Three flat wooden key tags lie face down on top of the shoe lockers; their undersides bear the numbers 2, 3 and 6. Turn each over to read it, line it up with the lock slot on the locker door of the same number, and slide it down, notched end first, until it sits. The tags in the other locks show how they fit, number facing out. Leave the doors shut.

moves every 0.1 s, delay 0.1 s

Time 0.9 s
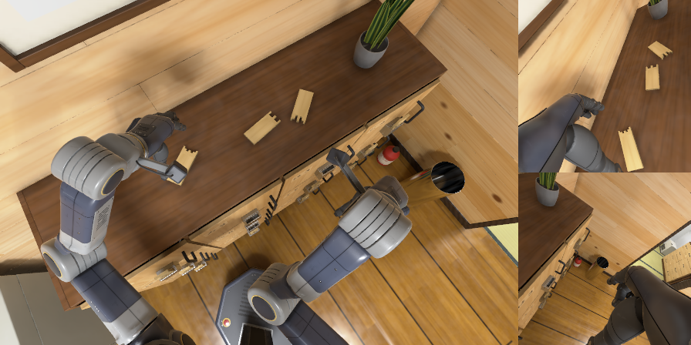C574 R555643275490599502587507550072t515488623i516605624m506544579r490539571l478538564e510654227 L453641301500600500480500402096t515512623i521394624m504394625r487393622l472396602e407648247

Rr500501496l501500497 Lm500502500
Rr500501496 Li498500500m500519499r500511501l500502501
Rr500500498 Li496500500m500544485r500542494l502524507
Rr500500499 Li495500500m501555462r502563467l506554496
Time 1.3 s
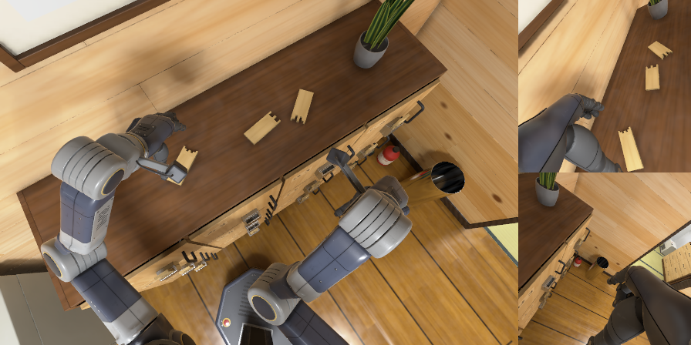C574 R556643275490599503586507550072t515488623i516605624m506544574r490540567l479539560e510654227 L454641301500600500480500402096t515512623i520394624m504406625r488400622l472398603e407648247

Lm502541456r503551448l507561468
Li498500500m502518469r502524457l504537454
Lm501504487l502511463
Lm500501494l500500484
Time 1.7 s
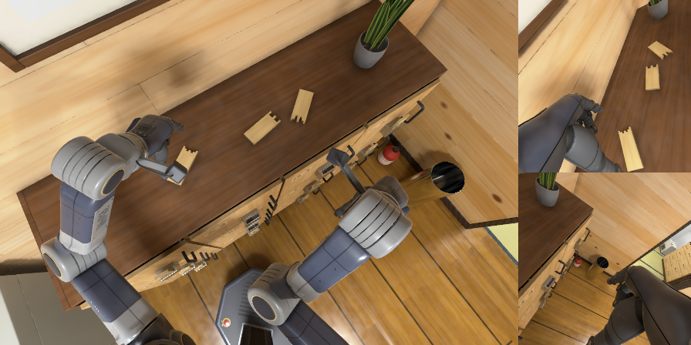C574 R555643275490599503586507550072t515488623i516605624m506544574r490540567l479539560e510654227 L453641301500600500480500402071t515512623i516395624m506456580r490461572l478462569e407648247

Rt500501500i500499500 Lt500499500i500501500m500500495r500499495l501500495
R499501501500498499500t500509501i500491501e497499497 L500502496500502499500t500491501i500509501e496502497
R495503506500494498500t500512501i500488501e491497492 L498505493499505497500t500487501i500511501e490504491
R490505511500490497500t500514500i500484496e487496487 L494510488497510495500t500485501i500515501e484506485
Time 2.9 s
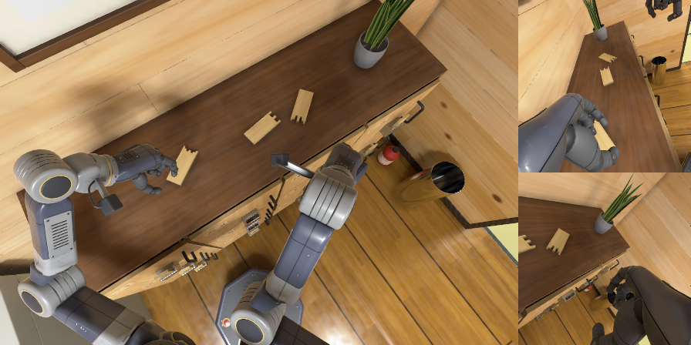C574 R541652293508600501552495586032t515515610i516580614m506544574r490540566l479539559e502653217 L446656286520596482436498423027t515482624i516424625m506457573r490460565l479461559e392659229

R483510519501483494500t500504501i501493497m500500497r500500497l500501498 L490517483495515492500m500500501e494512487
R483509519500483494500t500508500i501491497l501500497e504510505 L491516483496516492500e494506487
R485509519500484494500t500506499i501494498m500500497r500500497l501501497 L492516483496516492500e494502487
R486510519501484494500t500495498i499507500m500500503r500500502l500500502 L493516483496516493500e496501491
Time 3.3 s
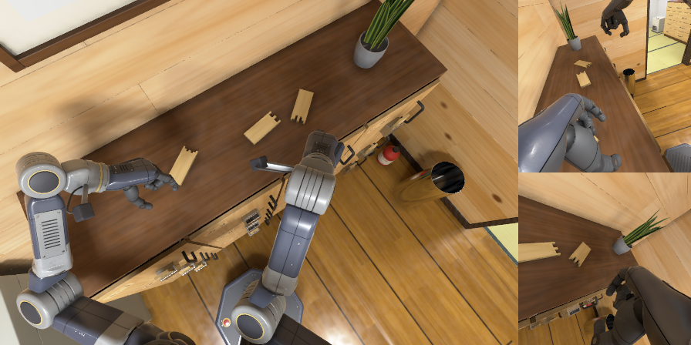C574 R533656303517598504527491596023t515520611i516572610m506544571r490540563l479539557e502656218 L442664279526592470420503441037t515489624i515417625m506457574r490460566l478461559e389664223

R485509519501483494500r500500502l500500502 L494515484497516493500e499507496
R484509519500483494500t500493499r500500502l500499502 L495513484498516492500e500508498
R484510519500483495500r500500502l500500501 L497512484500516492500e500505499
R484509519500483495500r500500501 L499509485502516493500e501507500
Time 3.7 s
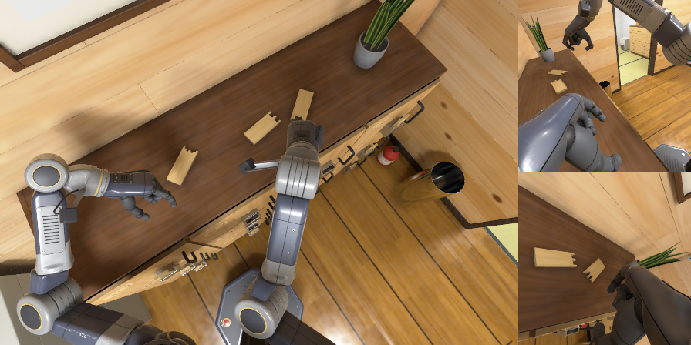C574 R526661312524597509501490600033t515514609i515580610m506544574r490540565l479539559e503658220 L439670272528587460408512462037t515489624i515417625m506457574r490460566l478461559e388666219

R484509518500483494500 L501506486504516493500e503510504
R484509518501483494500 L505502488506516493500
R485509519501483495500 L507498489509514493500e503506505
R485510519500483495500 L509495490511513494500e500497501
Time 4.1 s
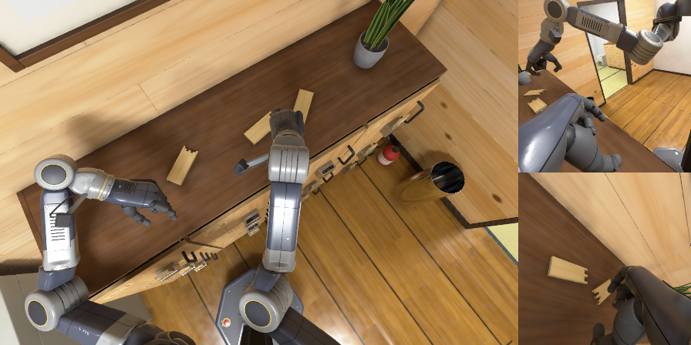C574 R518665321530594516474491596034t515514609i515580610m506544574r490540566l478539559e506658222 L440673267528588461404524486037t515489624i515417625m506457574r490460566l478461559e389670220

R485509518500484494500 L511492492512511494500e500495502
R484508518501484494500 L514490494514510494500e501500502
R484509518501483495500 L515488495515509494500
R485511518500483495500 L516485496516507495500
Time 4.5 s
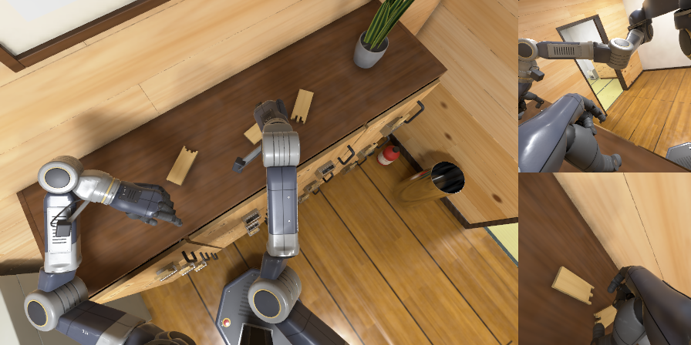C574 R511669331533591524450495587034t515514609i515580610m506544574r490540566l478539559e510657227 L445669265530592474406533508037t515489624i515417625m506457574r490460566l478461559e389670220

R486515519500483494500 L517484498516505495500
R489517514501487496500 L515485499515504495500
R494517507501493498500 L513487499512503496500
R498513501500497499500 L508491498508502498500e500498501
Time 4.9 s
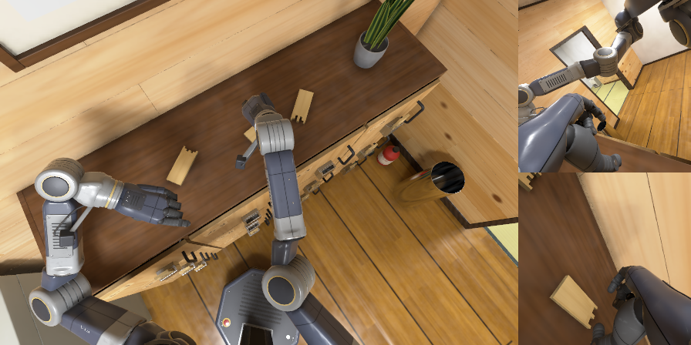C574 R505676339534589531433500574034t515514609i515580610m506544574r490540566l478539559e517654232 L452663266535593494410535524037t515489624i515417625m506457574r490460566l478461559e390670222

hold
R501500497
L501500498
hold
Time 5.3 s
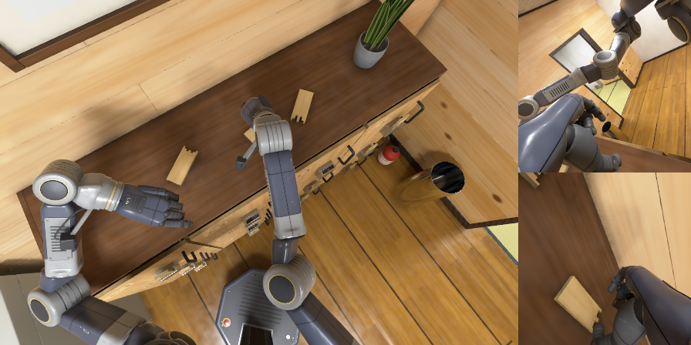C574 R504678339534588532431500573034t515513609i515580610m506544574r490540566l478539559e518656233 L453661266536593498410535526037t515489624i515417625m506457574r490460566l478461559e390670222

hold
hold
R503499496 L503499497
hold
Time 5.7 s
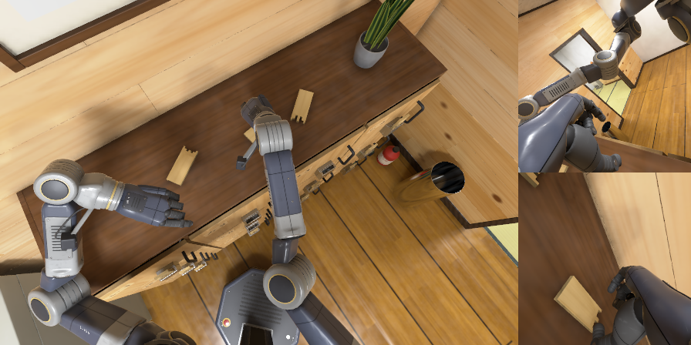C574 R504679339534588532431500573034t515514609i515580610m506544574r490540566l478539559e518656233 L453662266536593498410535526037t515489624i515417625m506457574r490460566l478461559e390670222

hold
hold
R502504498
R503511498501500500500
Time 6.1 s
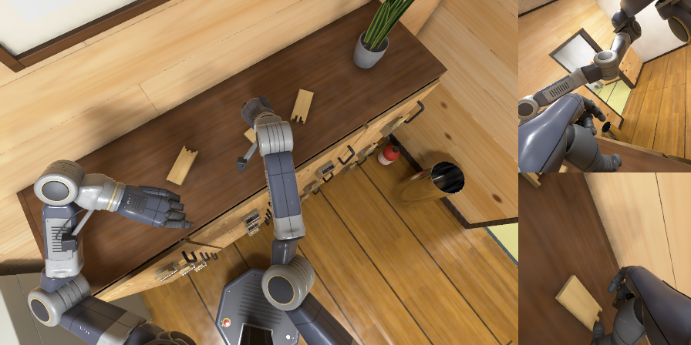C574 R504679339534588532431500573034t515513609i515580610m506544574r490540566l478539559e518656232 L453662266536593498410535526037t515489624i515417625m506457574r490460566l478461559e390670222

R502517498
R502519498
R501517498500501500500
R501513498
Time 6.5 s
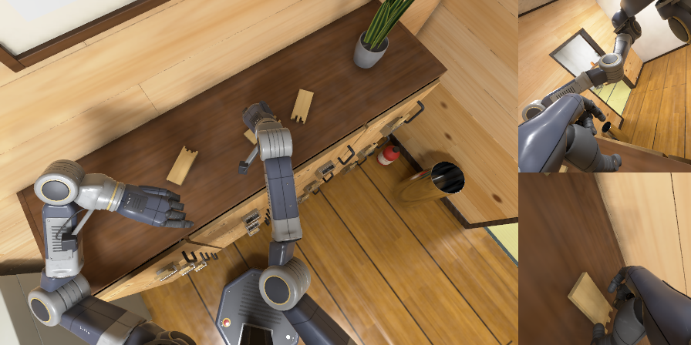C574 R505686339534588532432500573034t515513609i515580610m506544574r490540566l478539559e516661231 L453662266536593498410535526037t515489624i515417625m506457574r490460566l478461559e390670222

R501507498
R502504498
hold
hold
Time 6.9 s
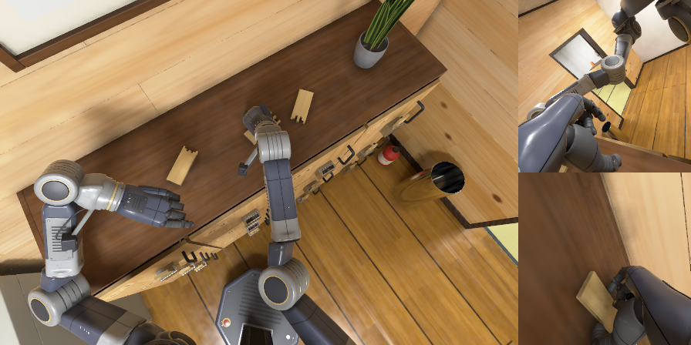C574 R505689339535588532432500573034t515514609i515580610m506544574r490540566l478539559e516664231 L453662266536593498410535526037t515489624i515417625m506457574r490460566l478461559e390670222

Rt501505497i501495497
R501501498
Ri501495498
R501499498t501505500i501495500
Rt500501500i500499500
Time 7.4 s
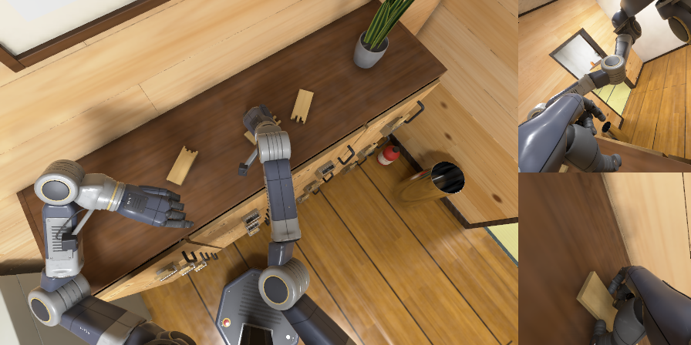C574 R505690339535588532432500573027t516518606i516576608m506544574r490540566l478539559e516664231 L453662266536593498410535526037t515489624i515417625m506457574r490460566l478461559e390670222

Rt500503499i500497499m500500498r500500499l501500499
Rt500504498i501496498m500500497r500500497l501500497
Rt500504499m500500497
Rt500504499i501495499m500500497r500500497
Rm500500497r500500497l501500498
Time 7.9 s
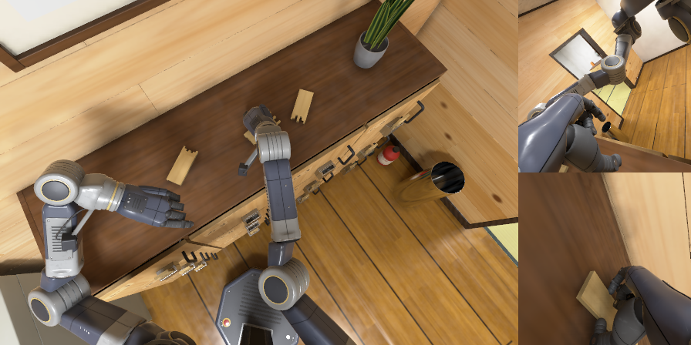C574 R505690339535588532432500573025t516519606i517575607m506544571r490540563l479539557e516664231 L453662266536593498410535526037t515489624i515417625m506457574r490460566l478461559e390670222

Rm500500497l501501498
Rm500500497r500500497l500500498 L501499498
Rm500500497r500500497l500500498
hold
Rm500500497r500501498l500501498
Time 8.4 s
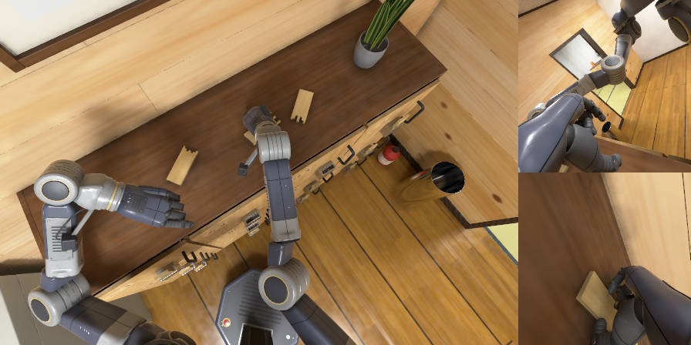C574 R505690339535588532432500573025t516519606i517575607m506544567r490540560l479540554e516664231 L453662266536593498410535526037t515489624i515417625m506457574r490460566l478461559e390670222

hold
hold
R501496498m500501498r500501499l500501499 L506495500503498500500
R501492498 L512490502507496500500
R502481497501500501500e501488502 L518485504511493500500
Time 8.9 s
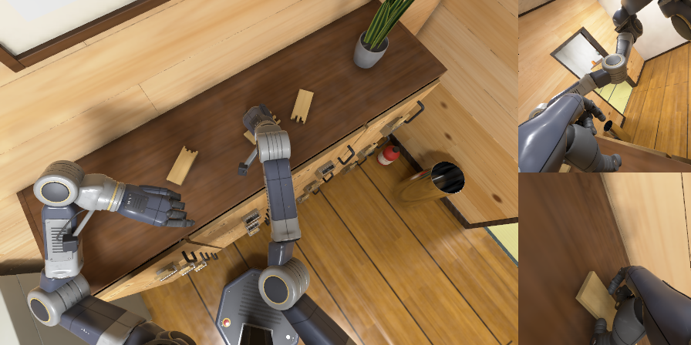C574 R505689339535588532432500573025t516520606i517575607m506545563r490541557l478541552e516664231 L455660267536593501410534525037t515489624i515417625m506457574r490460566l478461559e390670222

R504470498502500501500r499501499e501481502 L523481506514491500500
R510459499506502502500 L525479506516491500500
R517455500510504504500 L525479507516490500500e499486501
R521458502514505505500 L525480507516490500500e499485500
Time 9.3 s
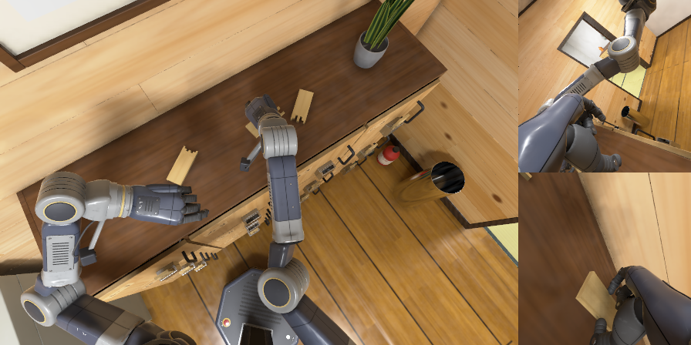C574 R508675340533587537434494575026t516520606i517575607m506545563r490542556l478541551e515658231 L464652271533591525406529520037t515489624i515417625m506457574r490460566l478461559e390666223

R524463504516505505500 L525481507516490500500
R526467504516505506500 L525481507516491500500
R527467505517506506500 L525482507516491500500
R526467505517506506500 L526484506516492500500e501484502
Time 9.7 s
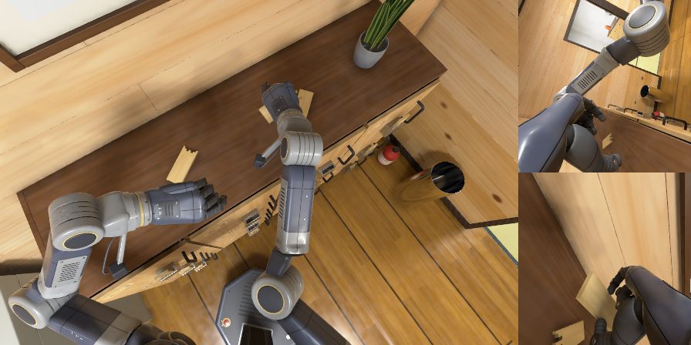C574 R518658343529579554441470575025t516520606i517575607m506545563r490542556l478541551e512658228 L474644276527582551404524512037t515489624i515417625m506457574r490460566l478461559e390658224

R526468504517506506500 L527486504517494499500e501486501
R526467504517506506500 L527489503518496499500
R525467504517506505500 L528491502518497499500
R526467505517506506500 L528495501518499499500
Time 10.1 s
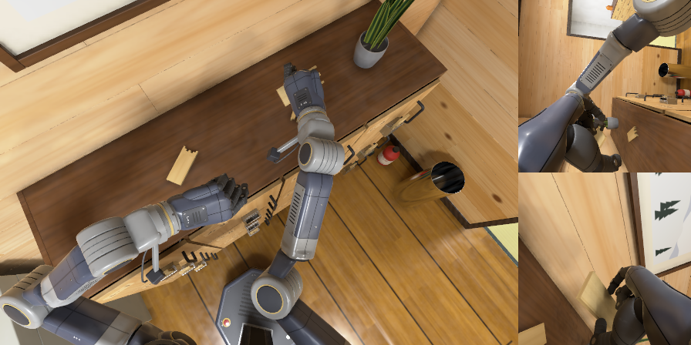C574 R528643346527566570452446569025t516520606i517575607m506545563r490542556l478541551e512660228 L486637280521566572403521510037t515489624i515417625m506457574r490460566l478461559e390651225

R526469505517505506500e506500504 L527499499518502499500
R525468505517505506500 L526501497518504499500
R525467504517506506500 L526504496518505499500
R524466503517505506500 L525507494517507499500e504511508
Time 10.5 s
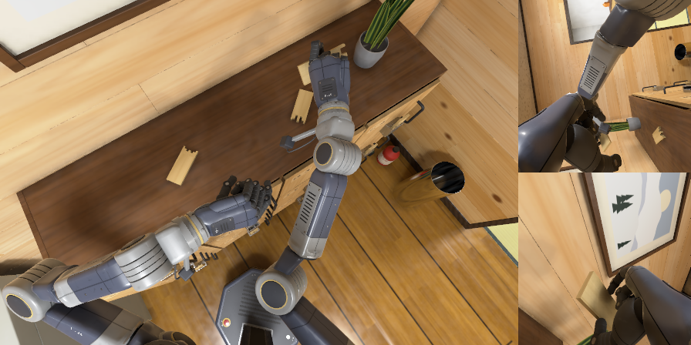C574 R539629350528549582464426556025t516520606i517575607m506545563r490542556l478541551e514660230 L497636281524544586403518518037t515489624i515417625m506457574r490460566l478461559e392650228

R522464501518503506500 L523509493516508499500
R520461498518502505500 L522511493516509500500
R517458495518500505500 L522512492515510500500
R514454491518497505500 L521513491515511500500
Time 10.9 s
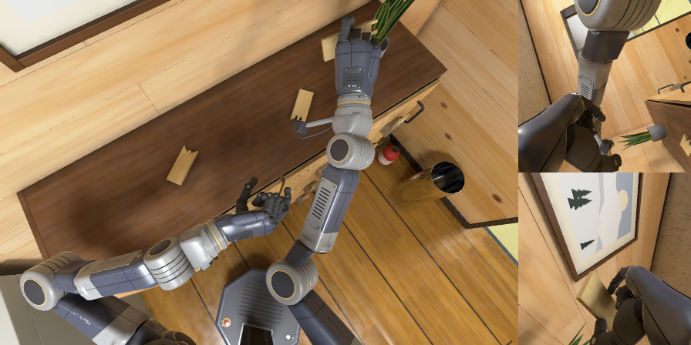C574 R548611351529529591473411536025t516520606i517575607m506545563r490542556l478541551e520662234 L508640279536522591407512534037t515489624i515417625m506457574r490460566l478461559e394656232

R510453487518495504500 L520514491514511500500
R504453482516492502500 L520514490514511501500
R500453478515490501500t501504500r500501499e538507513 L520515491514512501500
R496453475514488500500e540502512 L522515493514512501500
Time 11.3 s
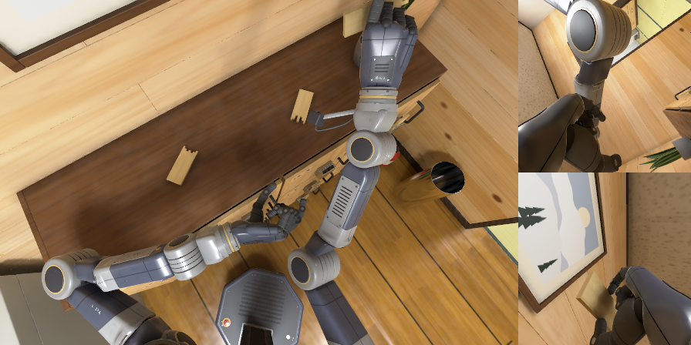C574 R551590346519506598476403511026t516520606i517575607m506545563r490542556l478541551e533666240 L517646276551503586414501551037t515489624i515417625m506457574r490460566l478461559e397666235

R492454473513486499500e544498511 L523513498513511501500
R491455473512485498500 L522508504509508501500e512493515
R490458474511485498500 L519503509505504500500e513502516
R486468478506484496500 L512501505e511506511
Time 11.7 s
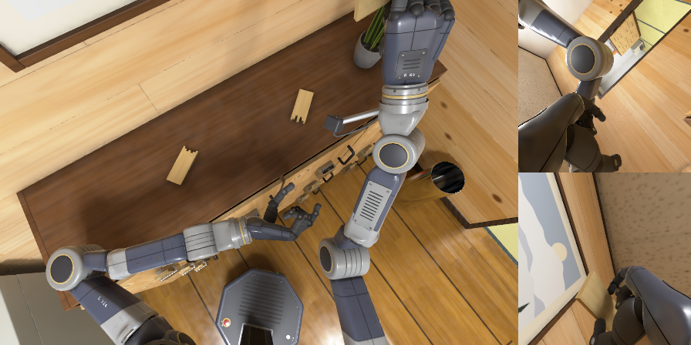C574 R547569336499487599475404488026t517519607i517575607m506545563r490543556l478541551e550665245 L526650277562490578422492562037t515489624i515417625m506457574r490460566l478461559e399665239

R481480482501484494500 L505500500e505504505
R478496488496486492500 Le502501502
R477511496491488491500
R479523503487491491500
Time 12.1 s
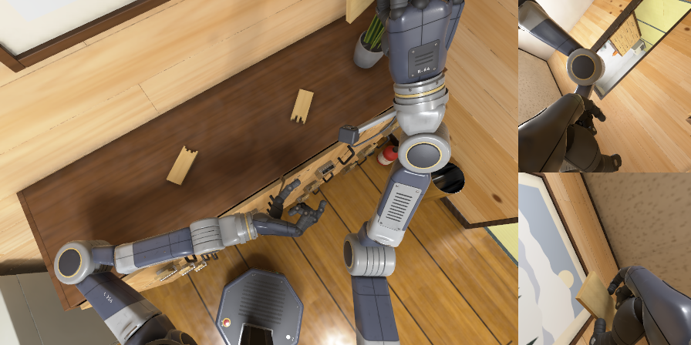C574 R538564331476491597469406483026t517519607i517575607m506545563r490543556l478541551e561659246 L528650278563490577422491562037t515489624i515417625m506457574r490460566l478461559e402667242

R481531508485493490500
R484534511485495490500
R485534512485496491500
R485534511484496491500
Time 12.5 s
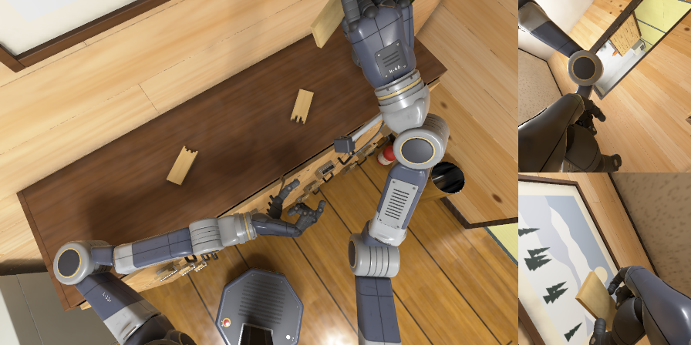C574 R529579335468516593456410500026t517519607i517575607m506545563r490543556l478541551e564658246 L528650278563490577422491562037t515489624i515417625m506457574r490460566l478461559e402666241

R484534509484496491500
R486534505484496491500
R488534503484496491500
R492534499484496492500
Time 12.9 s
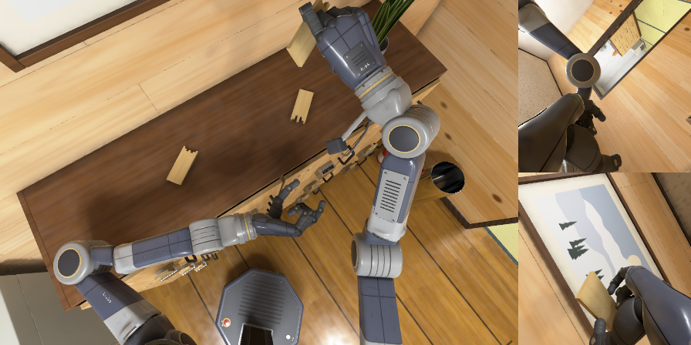C574 R522596339467542584444419518026t517519607i517574607m506545563r490543556l478541551e564655246 L528650278563490577422491562037t515489624i515417625m506457574r490460566l478461559e402666241

R495533495483496493500
R500533491483497493500
R503532485483497494500
R506533480482497494500
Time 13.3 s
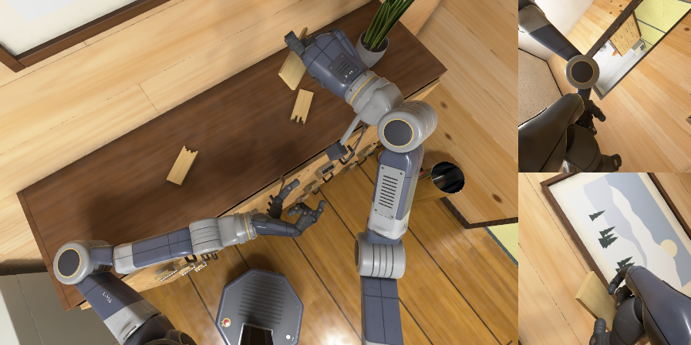C574 R520612336469566569434433534026t517519607i517575607m506545563r490543556l478541551e565653246 L528650278563490577422491562037t515489624i515417625m506457574r490460566l478461559e402666241

R509532475482498495500e512506499
R513531470482499496500e515509499
R516531467482498496500e515511498
R518531465481498496500e514511497
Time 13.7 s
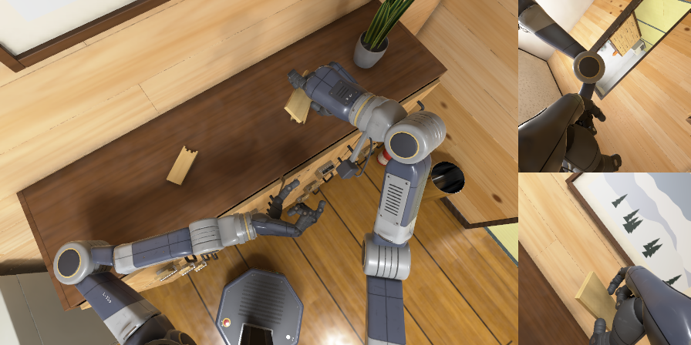C574 R524627325473584548428449548026t517519607i517575607m506545563r490543556l478541551e570657245 L528650278563490577422491562037t515489624i515417625m506457574r490460566l478461559e402667241

R518531464481499496500e514511497
R517531464481499496500
R517532464481498496500
R517532464481498497500
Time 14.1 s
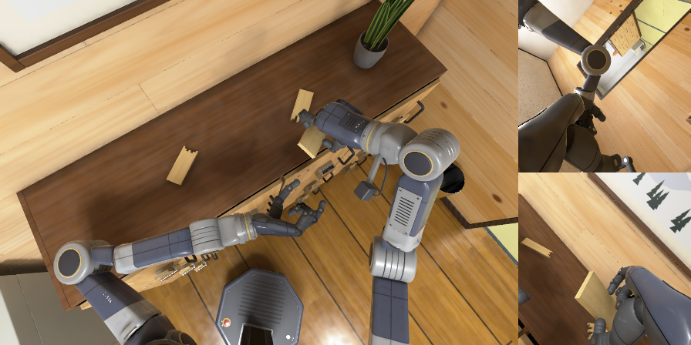C574 R533642309478595522425469558026t517519607i517575607m506545563r490543556l478541551e577664244 L528650278563490577422491562037t515489624i515417625m506457574r490460566l478461559e402666242

R517531465482499497500
R514525472485499497500e513511494
R510517480489499498500e515505494
R505508488494499499500e509500497
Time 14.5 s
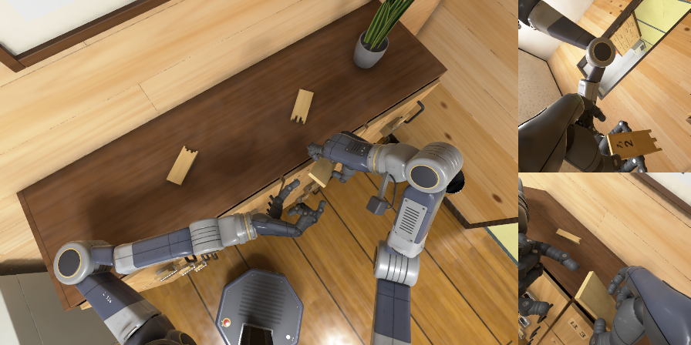C574 R540655295483599499423487562026t517519607i517575607m506545563r490543556l478541551e582671242 L528650278563490577422491562037t515489624i515417625m506457574r490460566l478461559e402667242

R502502495
hold
hold
hold
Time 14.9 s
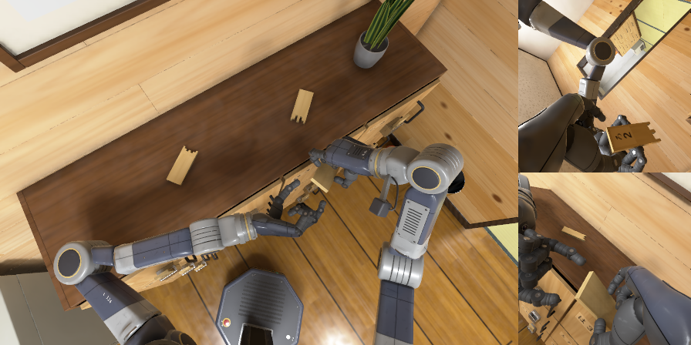C574 R540656293484599495422490562026t517519607i517575607m506545563r490543556l478541551e584671241 L528650278563490577422491562037t515489624i515417625m506457574r490460566l478461559e402666241

hold
R500499499
R499500499 L500499497
hold
L500499498
